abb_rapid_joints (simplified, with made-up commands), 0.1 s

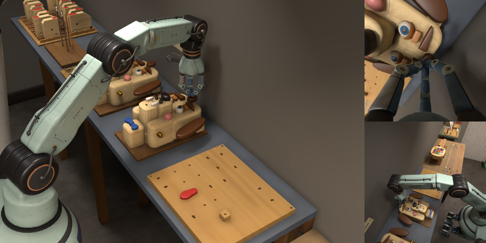R joints -22 39 55 -3 79 15, 573 235 129, 0 0 -100, 99 14 0, 0, tips 0 -7 147, 8 4 147, -7 4 147. Torso joints 275. Base. Camera -16 -933 957, 35 73 -59, 91 -42 2
MoveAbsJ [-22.5,38.9,54.8,-3.0,79.0,14.8], v10, fine, tool0;
g_MoveTo 0.1;
Set_thumb [0.0,-7.4,147.5];
Set_index [7.6,3.9,147.5];
Set_middle [-7.2,4.1,147.5];
Set_torso [274.8];
Set_base [0.0,0.0,0.0];

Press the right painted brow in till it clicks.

MoveAbsJ [-21.1,35.9,59.7,-2.8,77.2,13.5], v200, fine, tool0;
g_MoveTo 2.9;
Set_thumb [0.0,12.6,135.5];
Set_index [-16.4,-9.1,129.5];
Set_middle [16.8,-9.9,129.5];
Set_base [0.1,0.0,0.0];
